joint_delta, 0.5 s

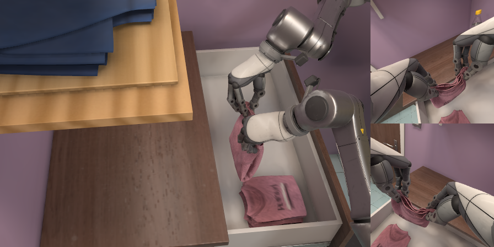R joints 64 52 -59 110 57 -62 64, 696 -103 329, -7 27 -96, 97 23 -1, 2, tips 16 37 135, 26 54 136, 6 57 136, -11 52 132. L joints 55 23 -43 107 29 -94 75, 681 -6 332, 2 -28 -96, -100 -7 0, 0, tips 16 -38 135, 24 -54 136, 6 -55 136, -11 -52 131. Torso joints 811. Base. Camera 827 622 1150, 2 -63 -77, -100 -4 1

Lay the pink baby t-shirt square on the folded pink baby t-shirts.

R451513479604430477583498t503525491i495488494m499491496r500500500 L425515482611472458533500t503474490i498514494m500507496r500500501 B500500500
